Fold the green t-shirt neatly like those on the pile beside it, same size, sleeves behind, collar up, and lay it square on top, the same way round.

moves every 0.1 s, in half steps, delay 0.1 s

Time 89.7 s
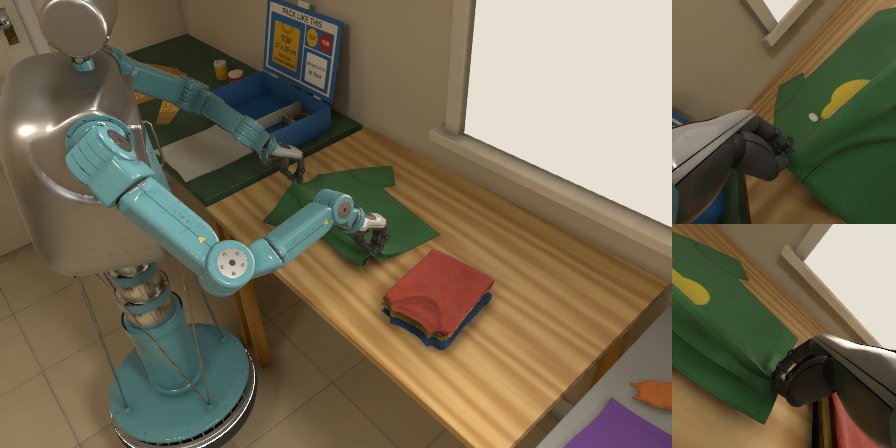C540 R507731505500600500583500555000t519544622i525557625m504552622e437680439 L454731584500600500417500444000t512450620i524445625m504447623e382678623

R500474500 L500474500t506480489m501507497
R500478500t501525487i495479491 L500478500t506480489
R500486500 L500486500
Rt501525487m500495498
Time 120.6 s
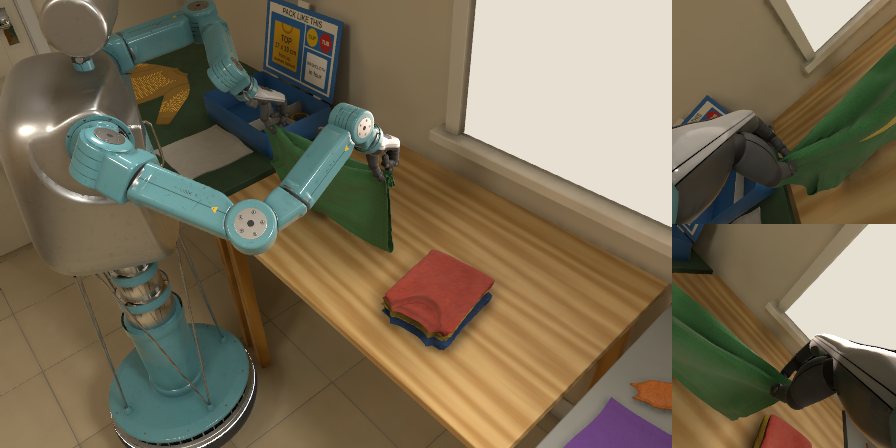C540 R515684511502600501570497571000t516539623i516557624m506545563e451662445 L448685574501600501429501430000t515462622i516442624m506455563e403628623

R476530476498500502500 L476530476498500502500e511492485
R476530474496500504500e484506467 L476528476496500502500e511498483
R476530474 L476528478496500504500
R476530476498498502500 L476528478
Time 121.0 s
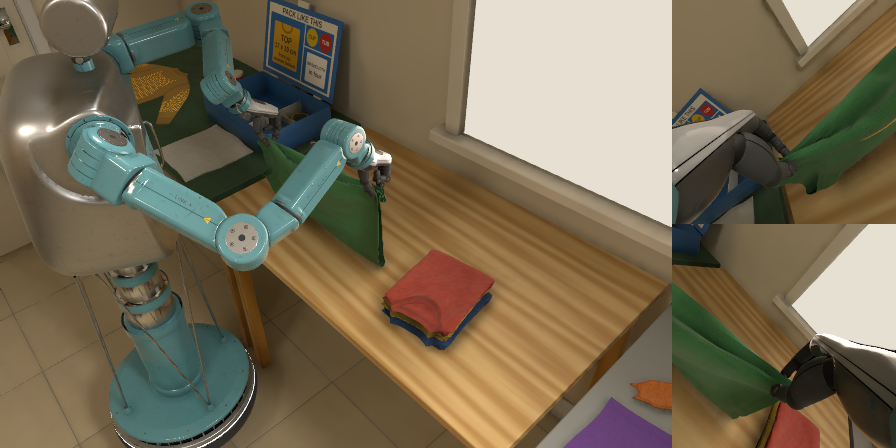C540 R509691505500600499570501571000t516539623i516557624m506545563e446665437 L442692568499600499429499430000t515462622i516442624m506455563e405629620

R476530478498498504500 L478528477498500502500
R476530478496500504500 L478528477498500502500
R478528477 L479528479498500502500
R478528477498500502500 L481526479498500502500
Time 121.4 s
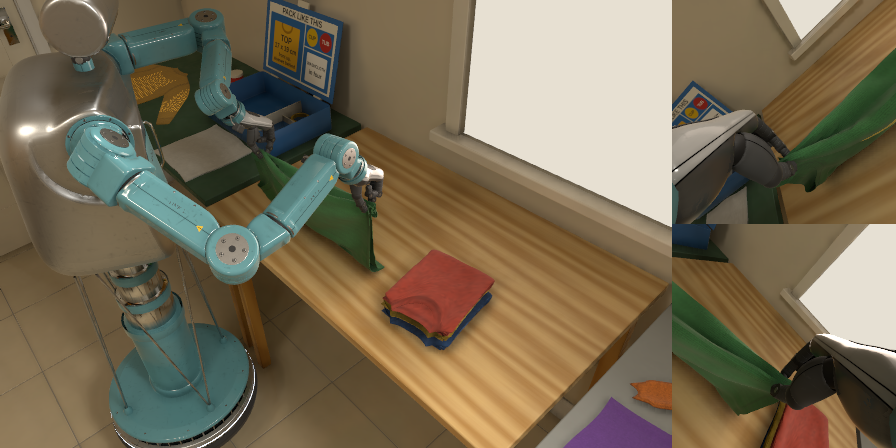C540 R504697500498600497570504571000t516539623i516557624m506545563e442667431 L438698564497600497429496430000t515462622i516442624m506455563e407634616

R480526477498500502500 L481526479496500502500
R481526479498500504500 L481524479496500502500
R481524481496500504500 L481524481498500502500
R481524483 L483522483498500502500
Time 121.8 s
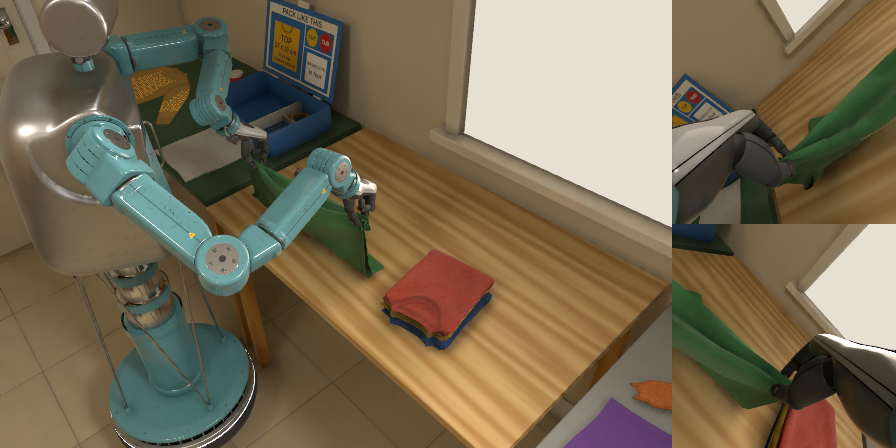C540 R500702496496600496570505571000t516539623i516557624m506545563e439668427 L434703560496600495429494430000t515462622i516442624m506455563e408637614

R483524481498500502500 L483522483498500502500e507510483
R485522481498500502500 L485520483498500502500
R485518485498500502500 L485518483498500502500
R485518485498500502500 L485518487498500502500
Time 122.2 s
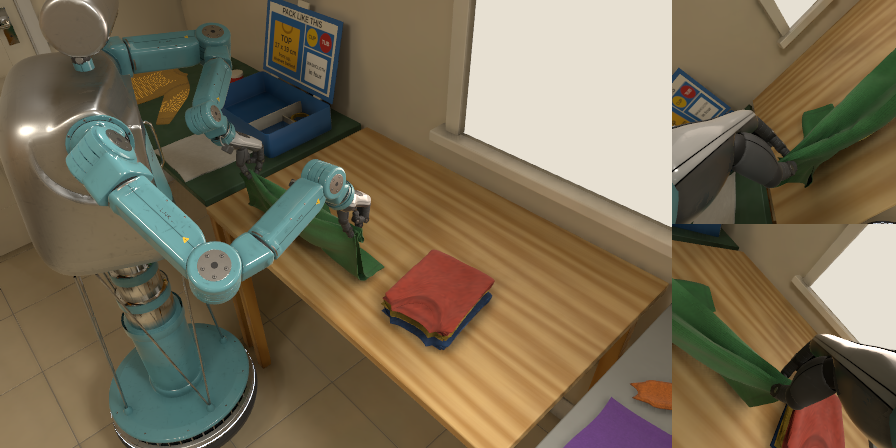C540 R497707492494600495570508571000t516539623i516557624m506545563e436668424 L430707556495600494429492430000t515462622i516442624m506455563e410640611

R485518487498500502500 L487518487498500502500
R487518487 L487516487498500502500
R489516487498500502500 L489514489
R489512489 L489512491
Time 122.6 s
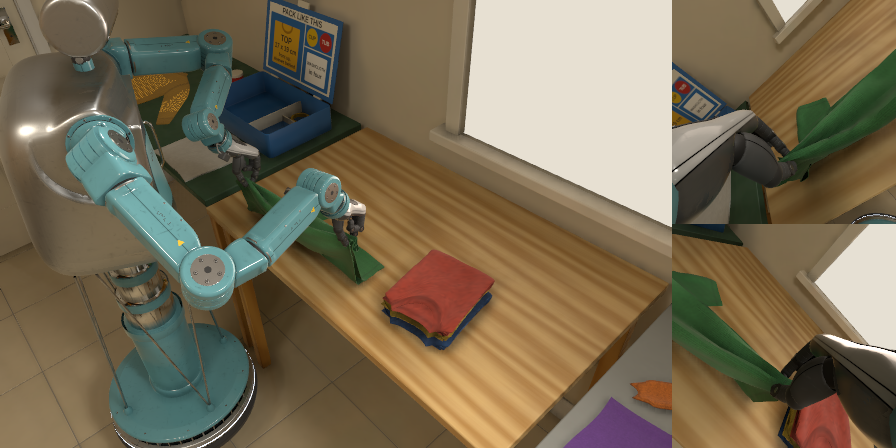C540 R493711489493600493570509571000t516539623i516557624m506545563e433668421 L427711553493600493429490430000t515462622i516442624m506455563e410643609

R494508494 L494508494
hold
hold
hold
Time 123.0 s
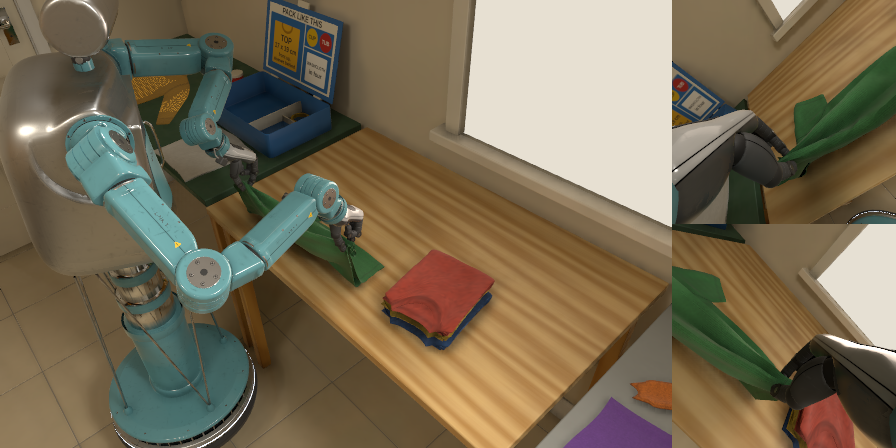C540 R492713487492599493570511571000t516539623i516557624m506545563e432668419 L426713552493599493429490430000t515462622i516442624m506455563e411645608

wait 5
R504502504 L504502504
R507506508 L509506509
R509508511 L511510511
R511508511 L511510513
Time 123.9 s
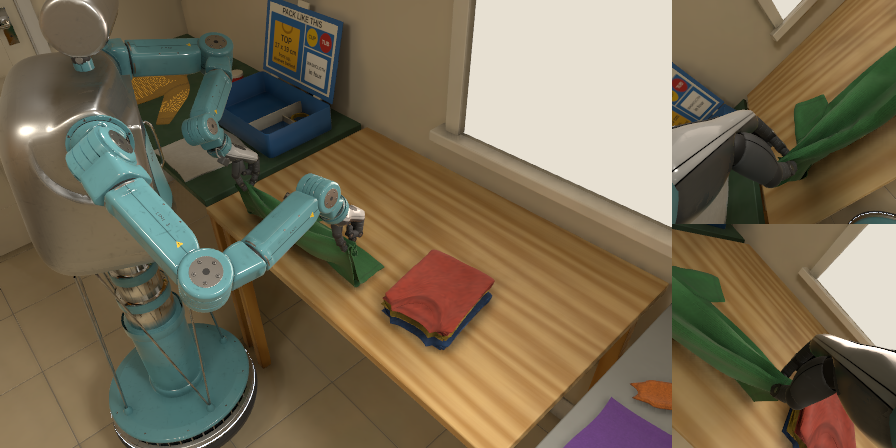C540 R493714488492599493570511571000t516539623i516557624m506545563e433669420 L427713553493599493429490430000t515462622i516442624m506455563e410645608

R513508511 L513508513
R515510513 L513508515
R515510515 L515510515
R515510515 L517510517
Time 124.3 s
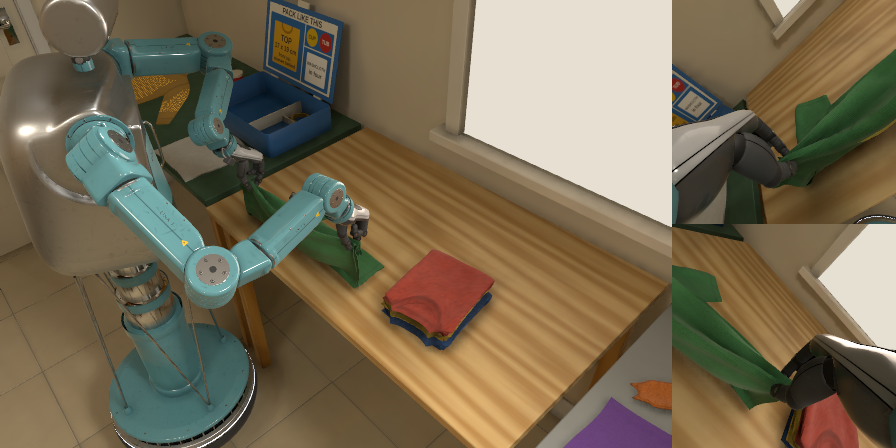C540 R496716491492599493570511571000t516539623i516557624m506545563e435671425 L430716556493599493429490430000t515462622i516442624m506455563e409645611

R515508517 L517510519
R517508519 L517508519
R519510519 L519508521
R519510519500502498500 L521510521500502500500e495492512
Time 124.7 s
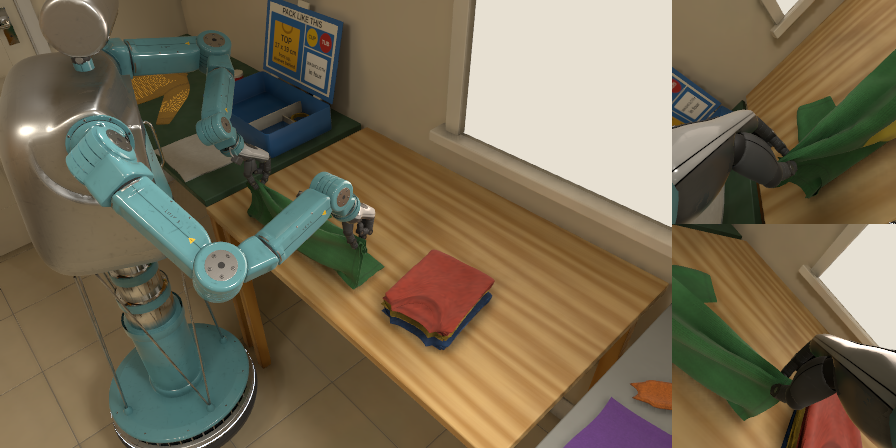C540 R499717495492599493570511571000t516539623i516557624m506545563e437672428 L434717560493599493429490430000t515462622i516442624m506455563e408645613

R517510519 L519512519
R517512519 L517512519
R517516517 L517516519498500500500
R515520515 L517520517
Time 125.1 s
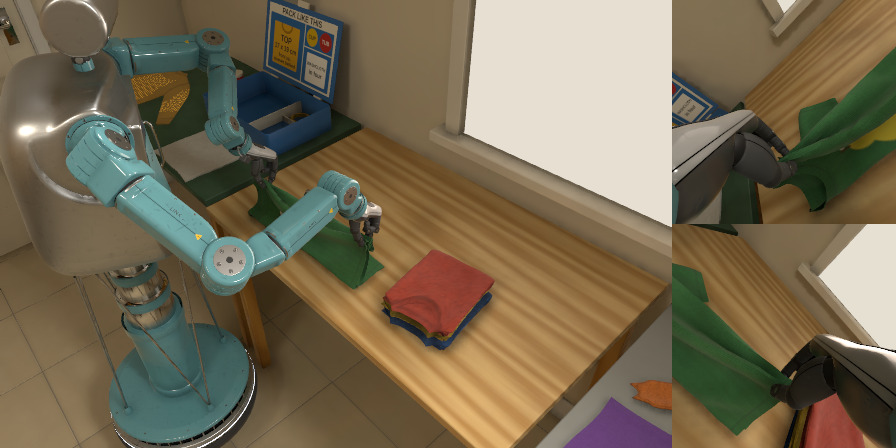C540 R503720499493599493570510570000t516539623i516557624m506545563e439674434 L438720564492599493429490431000t515462622i516442624m506455563e407645616

R513522513498500500500 L515524515
R513526513498502502500 L515526515498500502500
R513528513 L513528517
R513528513498500502500 L515528517498502502500
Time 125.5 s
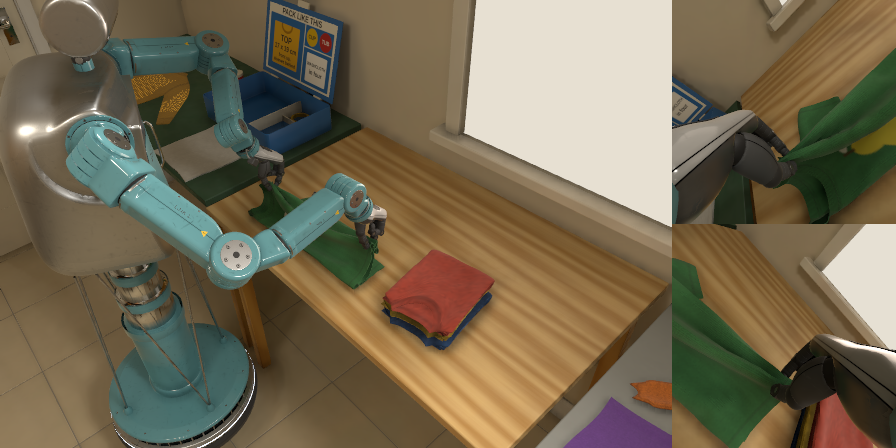C540 R506725502491599492571512570000t516539623i516557624m506545563e441675439 L441725567491599492429488431000t515462622i516442624m506455563e405647617

R513526515 L515528515
R515526515498500500500 L515526515498500502500
R515524515498502500500 L515524517e496504502
R515524515498502502500 L517522517498500500500e496502504
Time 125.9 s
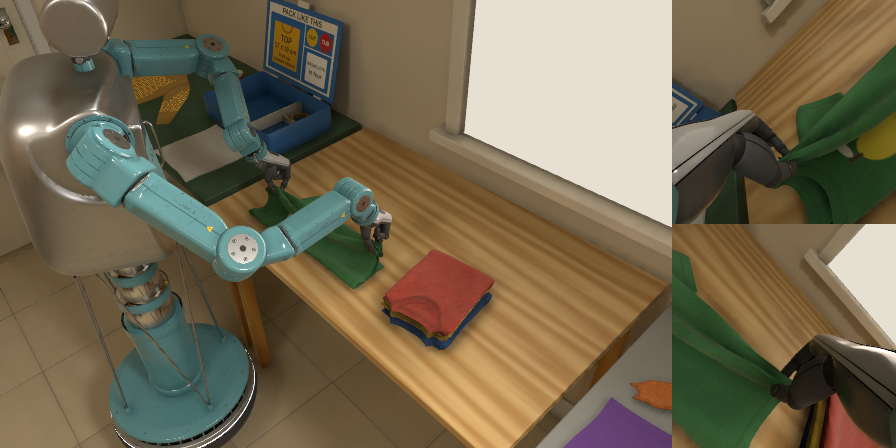C540 R509731505490599491570513570000t516539623i516557624m506545563e442677445 L444731570489599491429486431000t515462622i516442624m506455563e404650618

R515524515 L517522517498502500500
R515524517498500502500 L517524519498502502500
R517520517 L517520519498502502500
R517516515496502500500 L517516519496500502500
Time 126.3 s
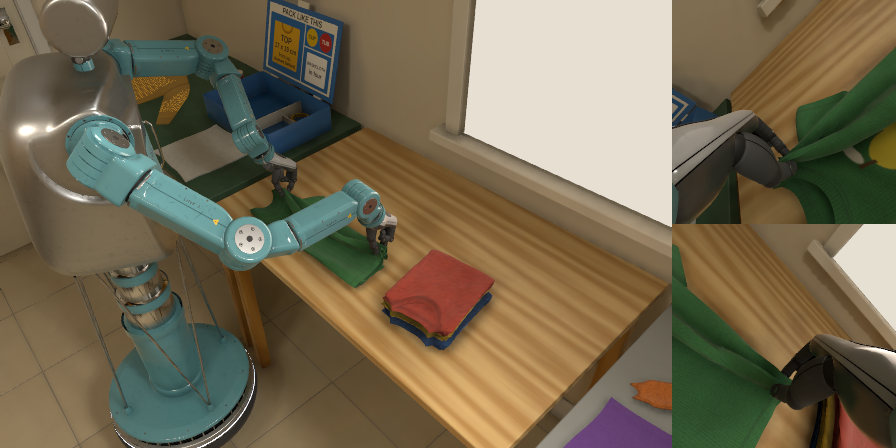C540 R512736508488599489571516569000t516539623i516557624m506545563e444677452 L448736574488599489428484432000t515462622i516442624m506455563e403651619

R515514515496502500500 L517512519
R515510517 L517510519
R517508517500500502500 L517508517498502500500
R517506517498500502500 L517506517498502502500
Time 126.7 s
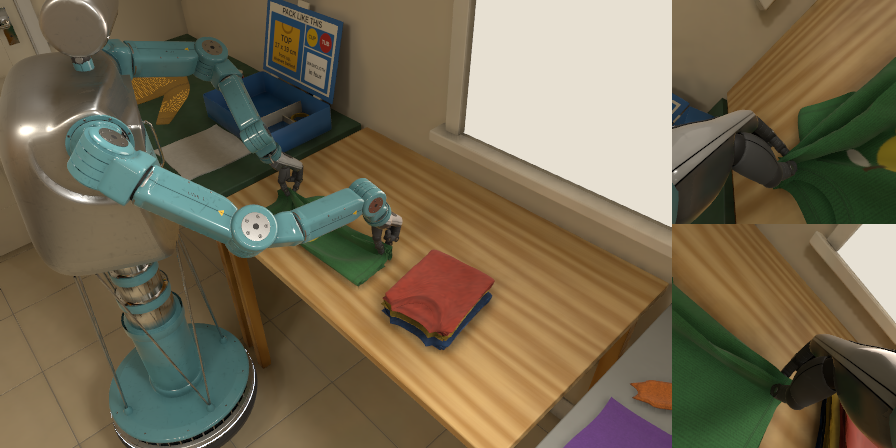C540 R515738511488598488571517568000t516539623i516557624m506545563e446675460 L451738578487598488428482433000t515462622i516442624m506455563e402652620

R517506517 L517506517
R515504517498502500500 L517504517
R515504515 L517504517498500500500
R515502515498500500500 L515502515e502494500
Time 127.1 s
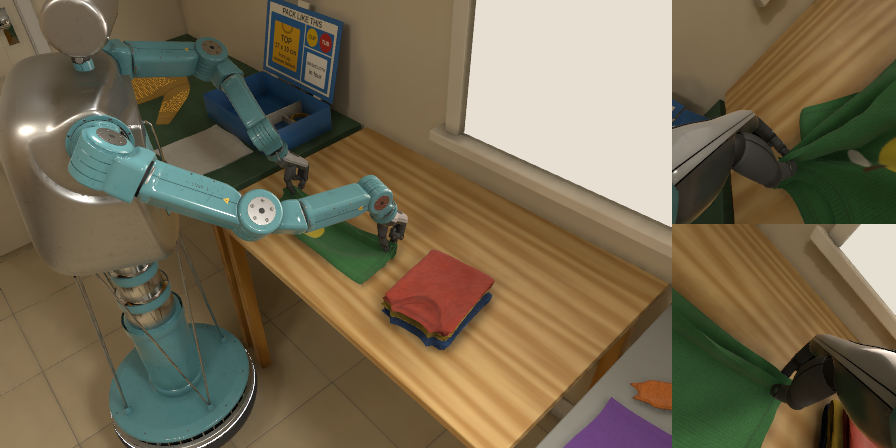C540 R519740515486598487571519567000t516539623i516557624m506545563e448672468 L455739581486598487428481433000t515462622i516442624m506455563e402652620

R515502515 L513502515498500502500
R513502513 L513502513
R511502511500500502500 L513502513
R507500508e509450568 L511500511
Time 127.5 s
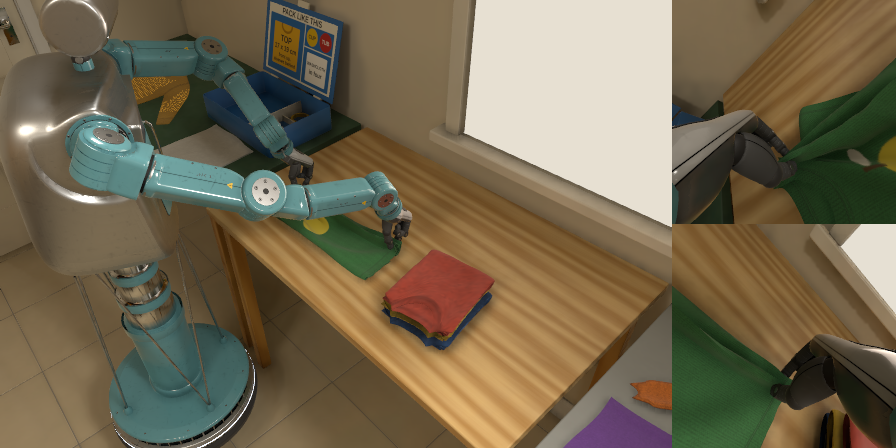C540 R522740517486598486571520568000t516539623i516557624m506545563e450667478 L458740584485598486428479434000t515462622i516442624m506455563e402652620

R502498506498500500500e505466544 L507500508
Re501488516
hold
hold
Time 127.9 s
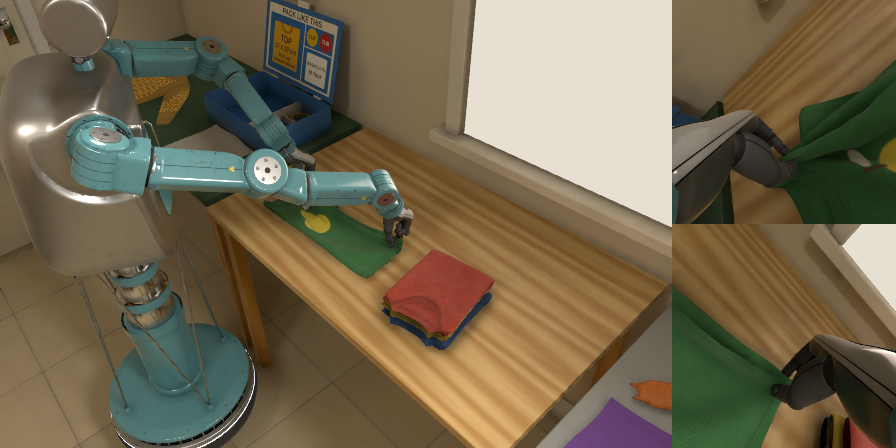C540 R522740518485598486571521567000t516539623i516557624m506545563e451660487 L459740586485598486428479434000t515462622i516442624m506455563e402652620

hold
R504492498502500500500e499526462 L498492498
R498484496502500498500e497550424 L496484496502500498500
R487482491e492548420 L495478492
R487478491502500498500 L493476492502500498500
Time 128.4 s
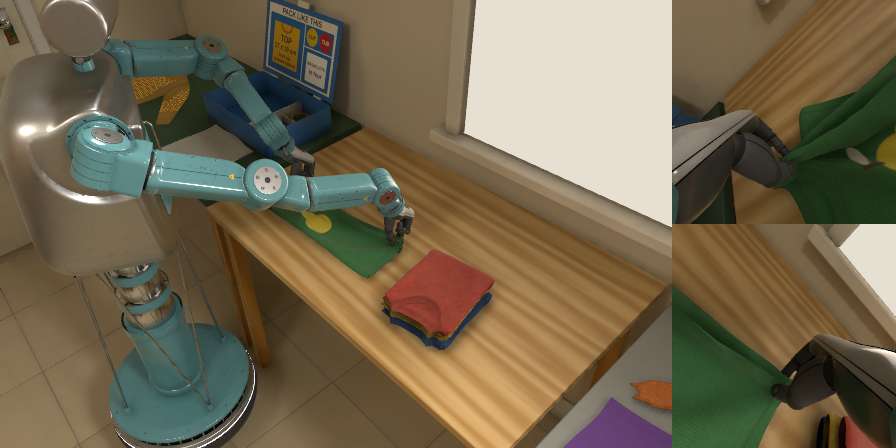C540 R522738518486598486571520567000t516539623i516557624m506545563e451665479 L459739585486598486428480434000t515462622i516442624m506455563e402651621

R489474491504500498500 L491474493502500498500
R489472491504500498500 L489472491504500498500
R489472489504500498500 L489470489
R487470487504500498500 L487470487502500498500
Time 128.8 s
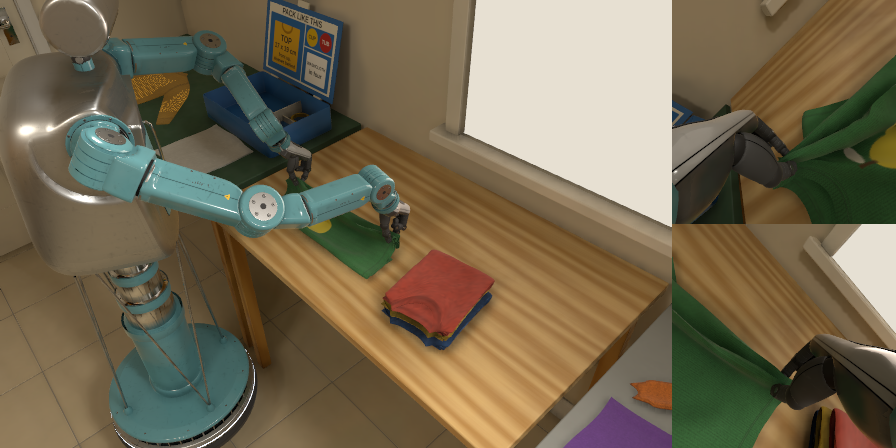C540 R520733516488599488572517568000t516539623i516557624m506545563e450670467 L457733584487599488427483433000t515462622i516442624m506455563e402648622

R487468487 L487470487502500498500
R485468485502500498500 L485468485504500498500e504478500
R485468483 L483468483504500498500e504478500
R483468481502500498500 L483468481e504480500
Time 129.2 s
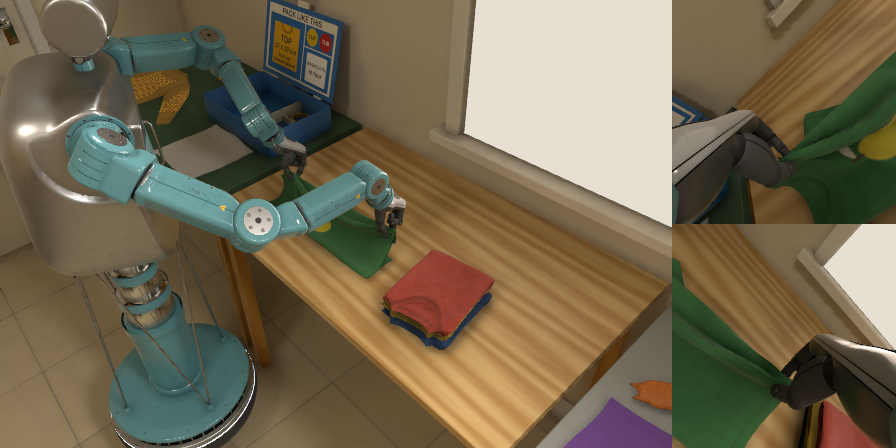C540 R517726514490599490572514568000t516539623i516557624m506545563e448672458 L454727581489599490427485433000t515462622i516442624m506455563e402644623

R481466479 L481466479502500498500
R478464477504500500500 L478464477
R476466476504500500500 L476466476
R474466474 L476468474502500500500
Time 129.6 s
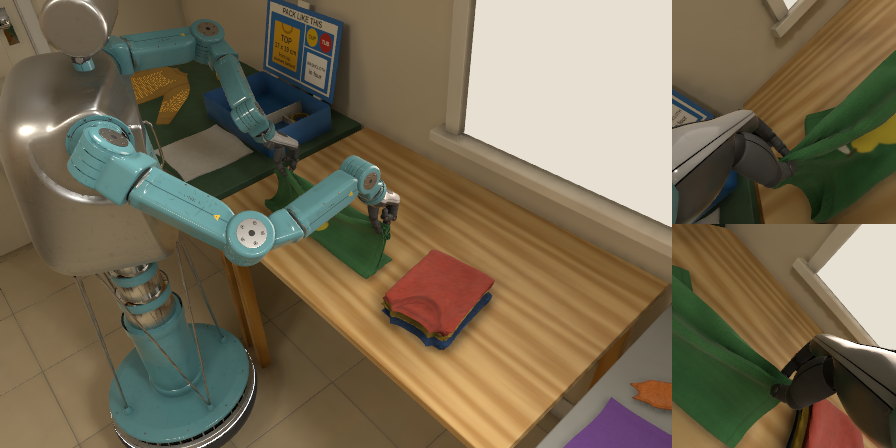C540 R513719509491599491572512568000t516539623i516557624m506545563e446672449 L450719577491599492427488433000t515462622i516442624m506455563e403641623

R474470474500500500500 L474468474
R474472474 L474472474502500498500
R474476474500500500500 L474476474
R474480474 L474480472e509488489
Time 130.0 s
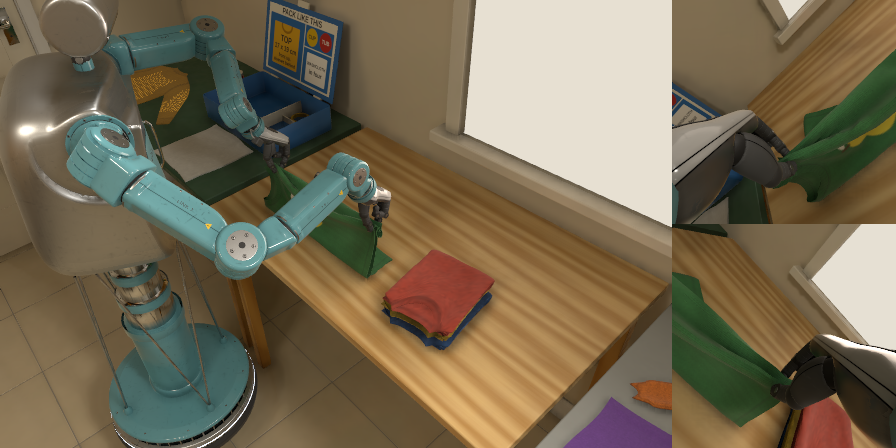C540 R508713504492599492572511568000t516539623i516557624m506545563e444672440 L445713571492599493427489433000t515462622i516442624m506455563e404638622

R474484472 L474484472e511488485
R474486472 L474486472
R474488474 L474488474
R474490474 L472490474
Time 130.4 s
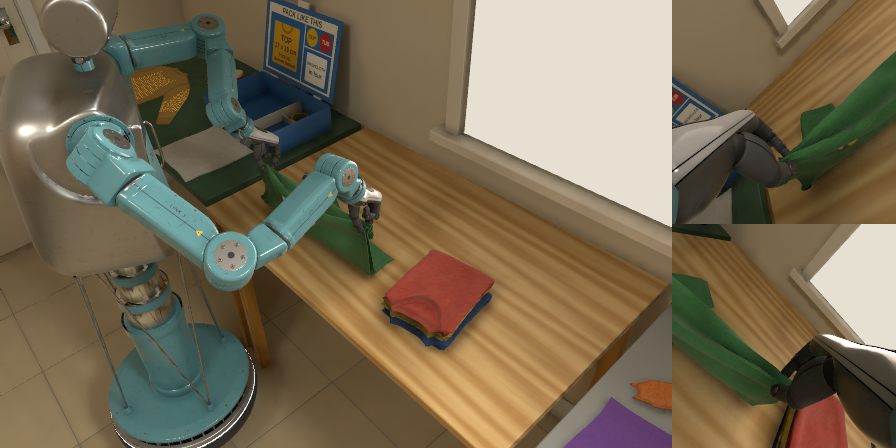C540 R501709497493599492572511568000t516539623i516557624m506545563e440670431 L439709564493599493427490433000t515462622i516442624m506455563e406636618

R474490474 L474490476
R476492476 L476492476
R478494477 L478494475
R481494479 L478496477
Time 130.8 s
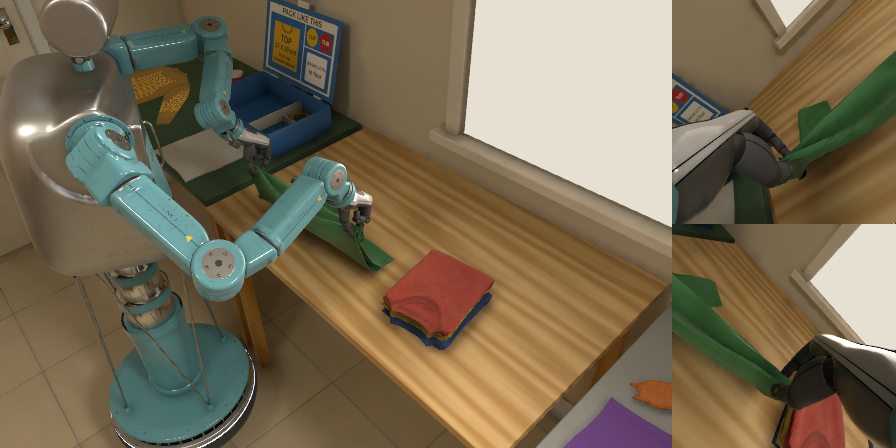C540 R496707492493599492572511568000t516539623i516557624m506545563e436668424 L433707559493599493427490433000t515462622i516442624m506455563e408637614

R481496481 L481496481
R483498483 L483498485
L491498491
R498500496 L498500496
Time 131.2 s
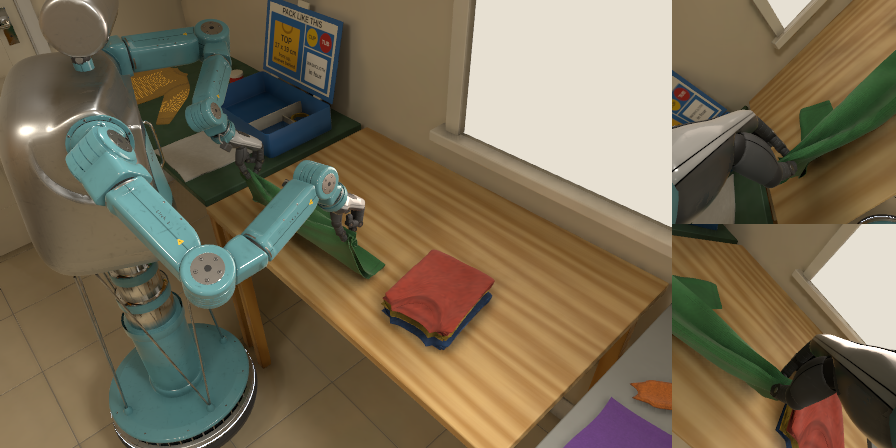C540 R493706488493599492572511568000t516539623i516557624m506545563e434667420 L430706556493599493427490433000t515462622i516442624m506455563e409638612

R500500500
L500500500
hold
hold
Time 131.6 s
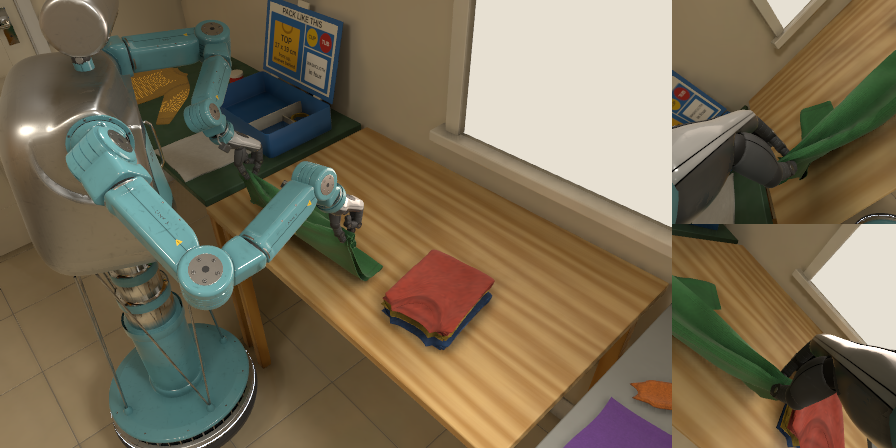C540 R492706488492599492572511568000t516539623i516557624m506545563e434667420 L430706555492599493427490433000t515462622i516442624m506455563e410638612

hold
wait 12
R504500504 L504500506
R511500509 L511500509e497490508
R515500515 L513502513
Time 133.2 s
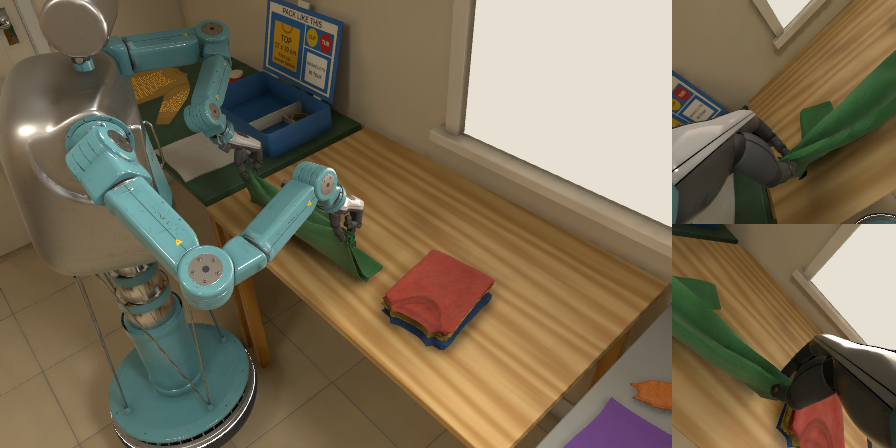C540 R493706488492599492572511568000t516539623i516557624m506545563e434667420 L430706556492599493427490433000t515462622i516442624m506455563e409638612

R517502515 L515502515
R517504517 L517502519
R517502519 L517504519
R517504519 L517506519
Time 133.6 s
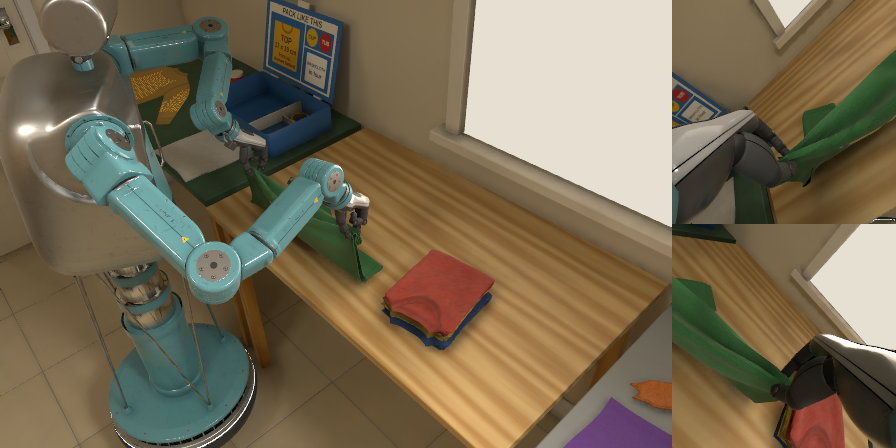C540 R496707491492599492572511568000t516539623i516557624m506545563e436668425 L433706559492599493427490433000t515462622i516442624m506455563e408636614

R519504519 L517506521
R519508519 L519508519
R519512519 L519512519
R519518519502500498500 L519518519
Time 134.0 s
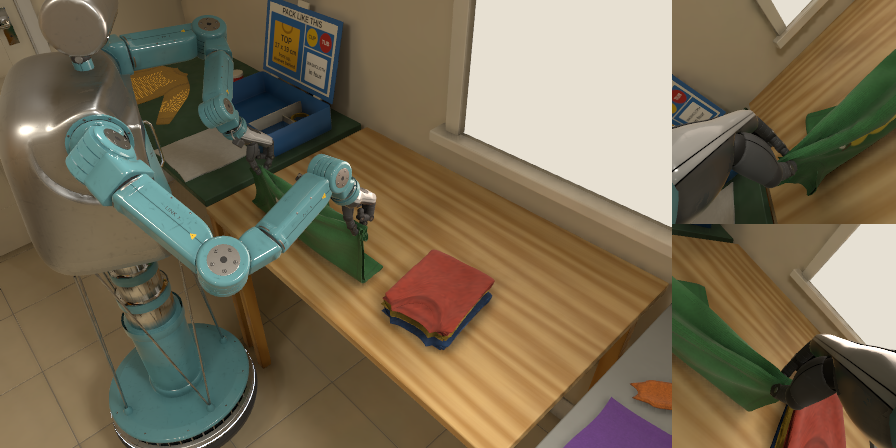C540 R500708495492599492572511568000t516539623i516557624m506545563e439669430 L437708563492599493427490433000t515462622i516442624m506455563e407637617

R519522519 L519522519
R517524519 L517524519
R517524519 L517524519
R517522519 L517522519e496502506
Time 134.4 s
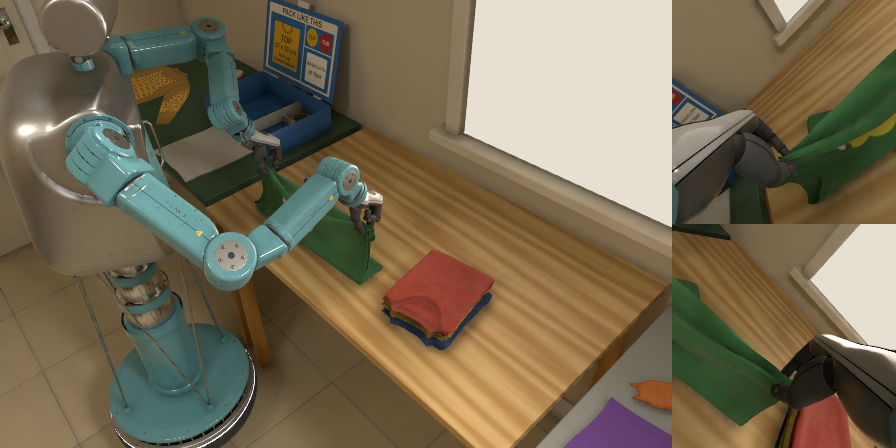C540 R504712499493599493572510568000t516539623i516557624m506545563e441672435 L441712567492599493427490433000t515462622i516442624m506455563e405639619

R517520517 L517520519
R517522515 L517520517
R515520515 L515520515
R513518515 L513518513500502500500
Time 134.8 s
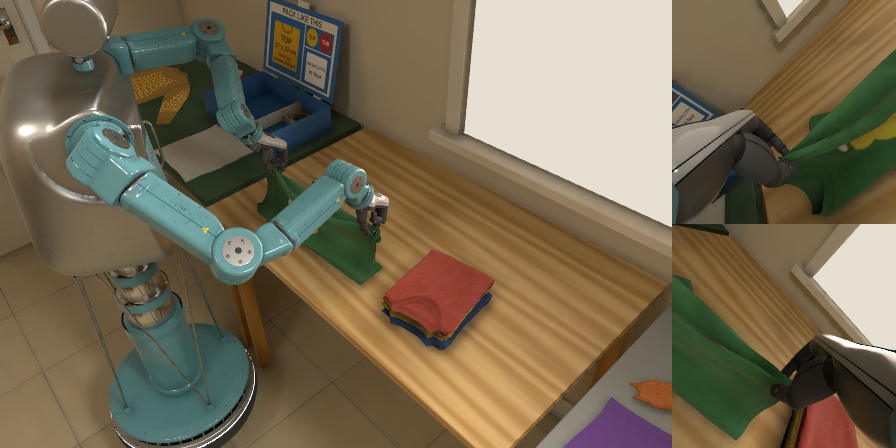C540 R508717503493599493572510568000t516539623i516557624m506545563e442673440 L445717571492599493427490433000t515462622i516442624m506455563e404640620

R513518513 L513518513
R511518511 L511518513
R511516511 L511516513
R509514509 L509514509
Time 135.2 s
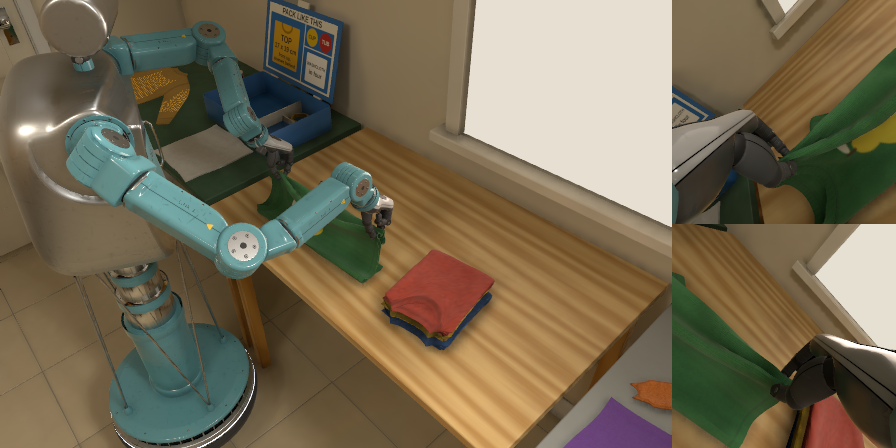C540 R510721506493599493572510568000t516539623i516557624m506545563e444674444 L447721573492599493426489433000t515462622i516442624m506455563e404642621

R507512508 L507510508
R504506504 L504506504
R502502502 L502502502
hold
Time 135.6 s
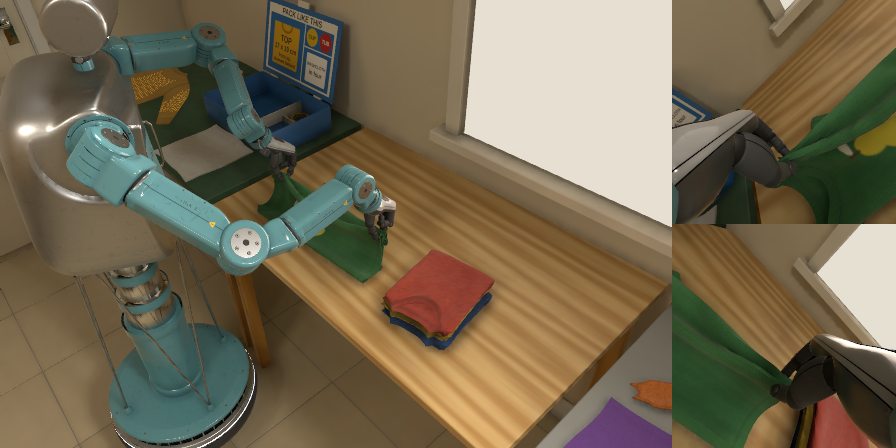C540 R512723508493599493572510568000t516539623i516557624m506545563e444675447 L449723575492599493426489433000t515462622i516442624m506455563e403643621

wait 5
R502498500 L502498502
R502496502 L502494504
R502494504500502502500 L504492504
R502494504 L506490506
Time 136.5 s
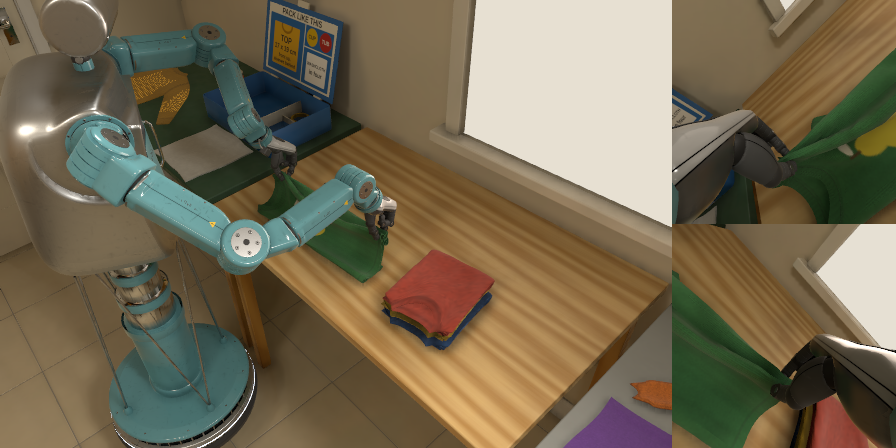C540 R512723508493599493573510568000t516539623i516557624m506545563e444674448 L449722576492599493426490433000t515462622i516442624m506455563e403642622

R504494502500500500500 L509490507
R504494502 L509488507
R502494504 L506488506
R502494504 L506488506
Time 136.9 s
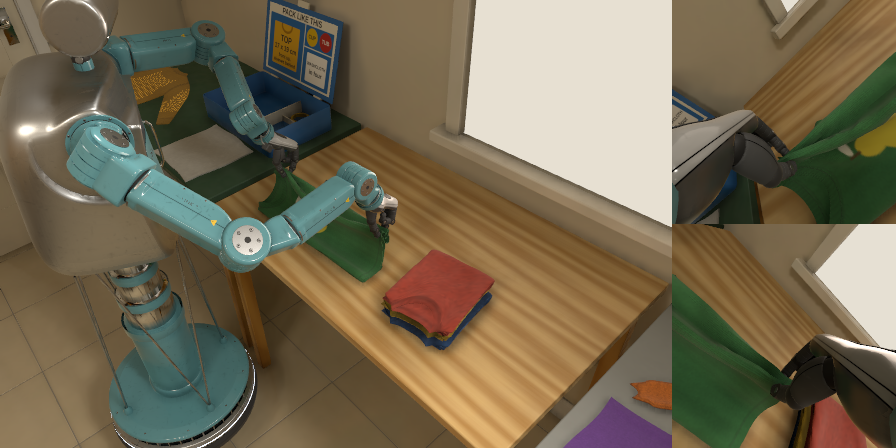C540 R513722508492599493573510568000t516539623i516557624m506545563e445674448 L451720577492599493426490433000t515462622i516442624m506455563e403641622

R502494502 L507490508
R504494502 L507490508500502500500
L506492506
R502496502500502500500 L504494504
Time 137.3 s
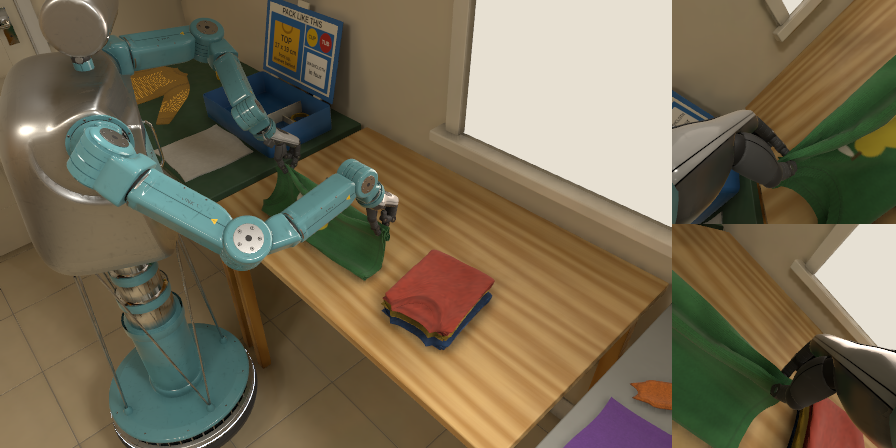C540 R513720509492599493573510568000t516539623i516557624m506545563e445673449 L452718578492599493426489434000t515462622i516442624m506455563e402640623

L502496502
hold
hold
hold
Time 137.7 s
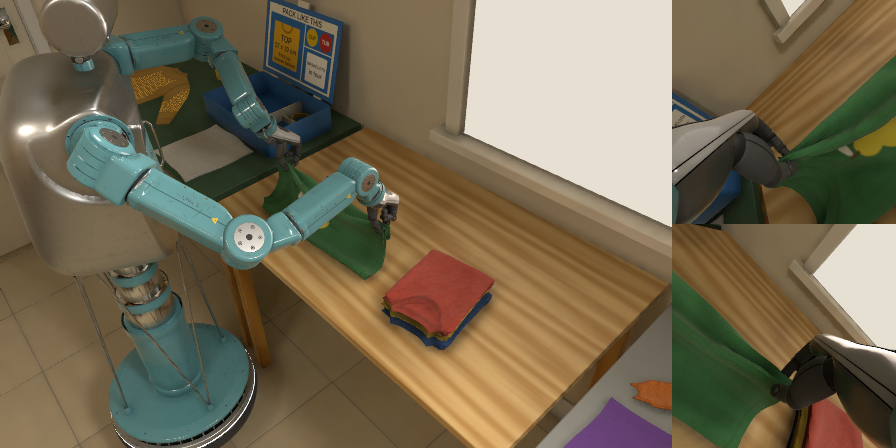C540 R514720509492599493573510567000t516539623i516557624m506545563e446673449 L453717579492599493426490434000t515462622i516442624m506455563e402639624

hold
hold
R500500500
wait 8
R500498500 L500498500
Re504508496 Le504496502
Re508516493 Le504502506
Re509522491 L500500500e505510510
R500496500e511524491 Le505514512
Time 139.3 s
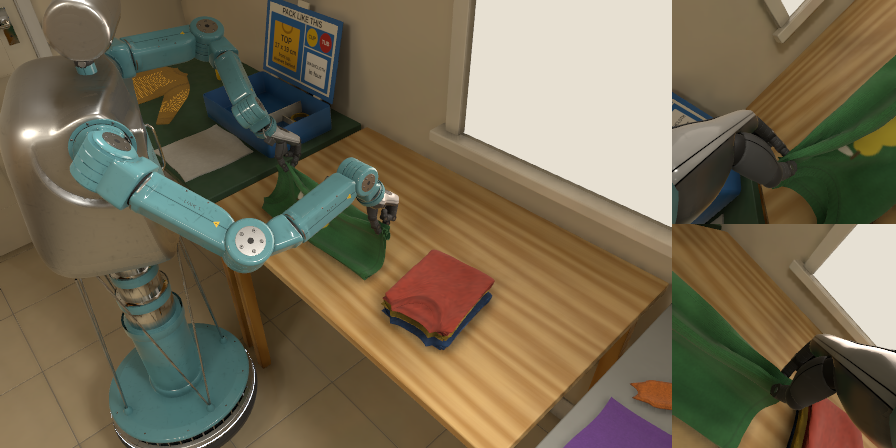C540 R514720509492599493573510567000t516539623i516557624m506545563e447676448 L453717579492599493426490434000t515462622i516442624m506455563e403640624

Re513528491 Le505518512
Re515528491 L500498500e507518512
Re516530493 Le507518512
Re516530495 Le507518512
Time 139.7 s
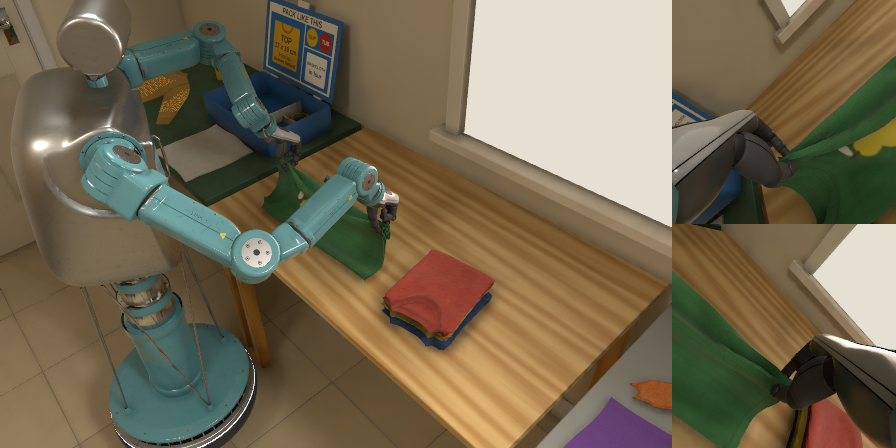C540 R513720509492599493573510567000t516539623i516557624m506545563e449681446 L453717579492599493426490434000t515462622i516442624m506455563e404643626

R500500500e514526495 Le507518510
Re512522497 L500500500e507516508
Re510518499 Le504514506
R500502500e508514499 L500502500e504510504
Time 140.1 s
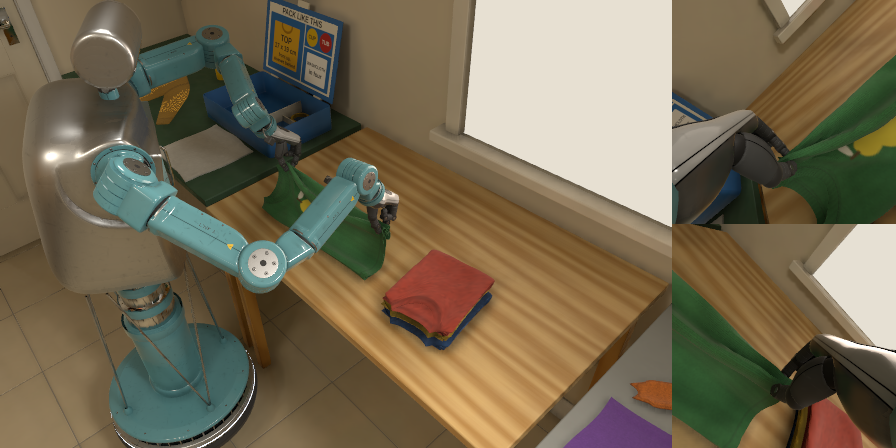C540 R513720509493599493573510567000t516539623i516557624m506545563e452686445 L453717579492599493426490434000t515462622i516442624m506455563e405647628

Re506508500 Le502506502
hold
hold
hold
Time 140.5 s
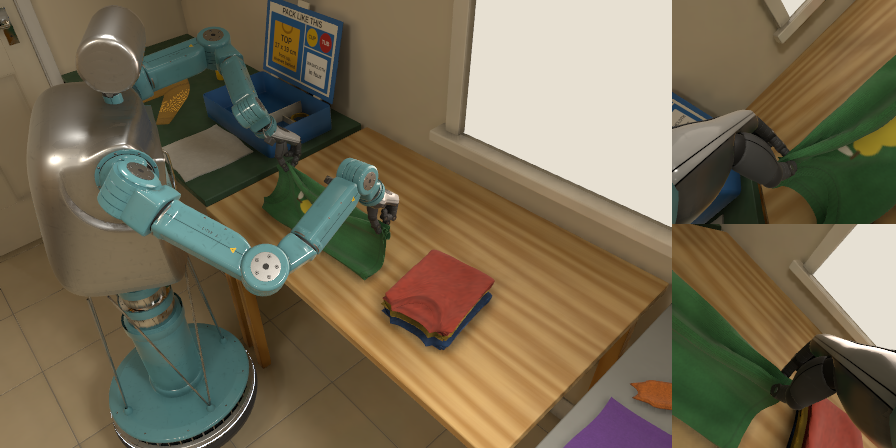C540 R513720509492599493573510567000t516539623i516557624m506545563e453688445 L453717579492599493426490434000t515462622i516442624m506455563e406648629

hold
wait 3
R496494496 L494496494
R491488491 L487492487
R489486489 L483490483
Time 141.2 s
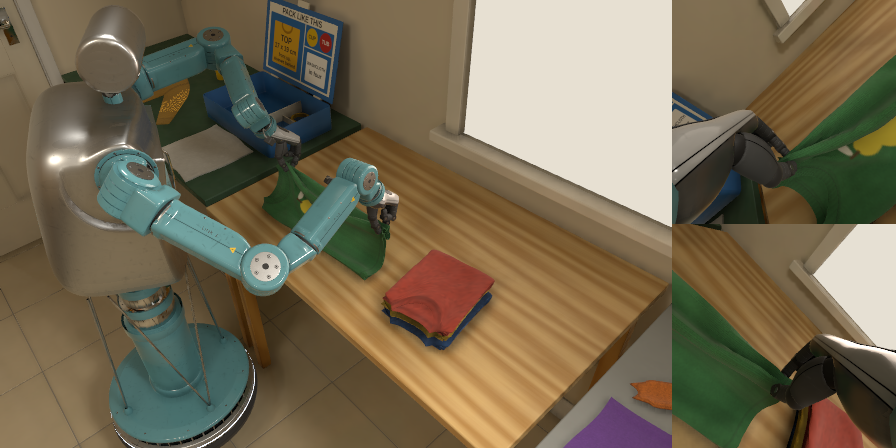C540 R513719509492599493573510567000t516539623i516557624m506545563e453688445 L452717578492599493426489434000t515462622i516442624m506455563e406648629

R489488489500498500500 L483492483
R491488491 L483492483
R493490492 L483494485
R494494496 L487496487
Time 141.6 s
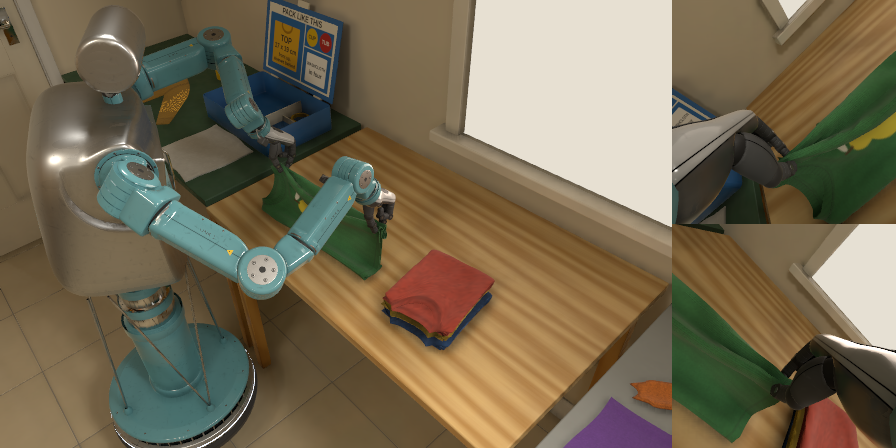C540 R511717507493599493573510568000t516539623i516557624m506545563e452687442 L449715575492599493426490434000t515462622i516442624m506455563e407648627

R498498498 L489498491
R502504502 L494500494
R506510506498500500500 L498502498
R511518511 L504508504
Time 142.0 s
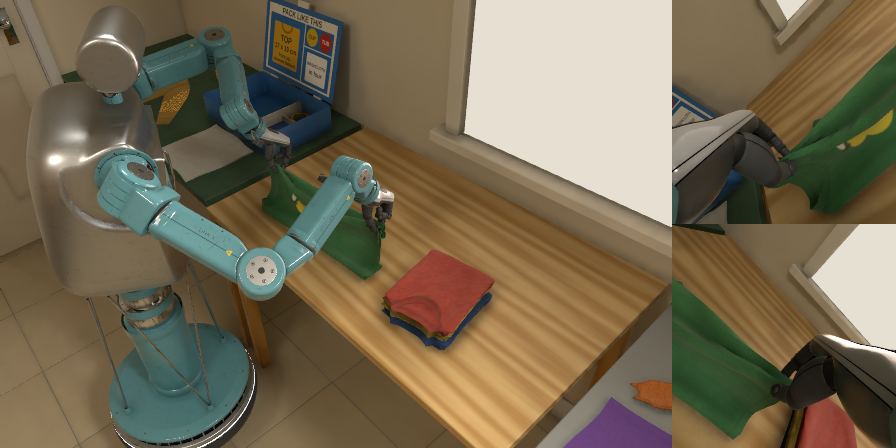C540 R511716506492599493573510568000t516539623i516557624m506545563e452687442 L446715573492599493426490434000t515462622i516442624m506455563e408648626

R515520513 L509516507
R515524513500500502500 L513522513
R515526515 L517526517498500502500
R517524517498500500500 L519528519
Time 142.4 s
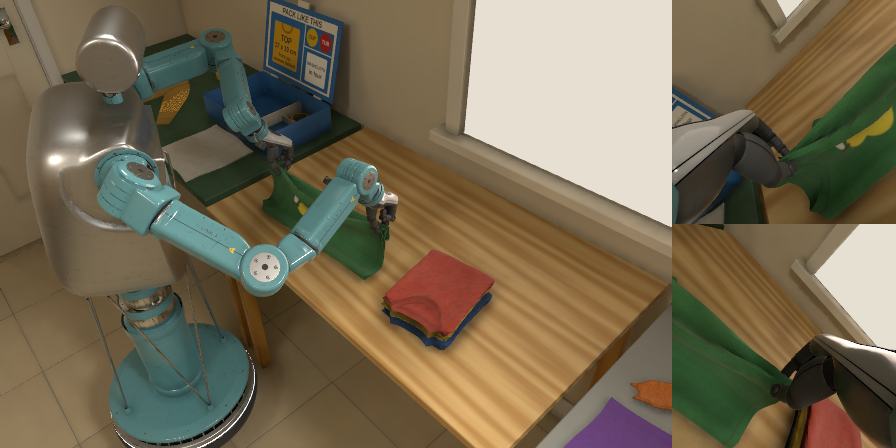C540 R513720509492599492573511568000t516539623i516557624m506545563e453688445 L448717574492599493426490434000t515462622i516442624m506455563e407649627

R515522515498500500500 L519528519
R513522513 L517526517498500500500e496508504
R513522511498500500500 L515526515
R513522513 L515522515
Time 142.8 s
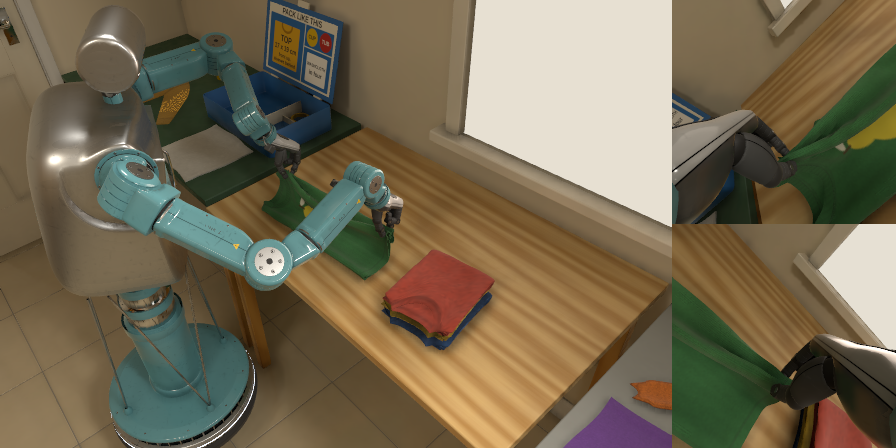C540 R516725512491599491573512568000t516539623i516557624m506545563e454689450 L452723578490599492426487434000t515462622i516442624m506455563e406652628

R513522513498500502500 L515524515498500502500
R513522513 L515522515
R513520511 L515522513
R513520511498500500500 L513522513498500500500
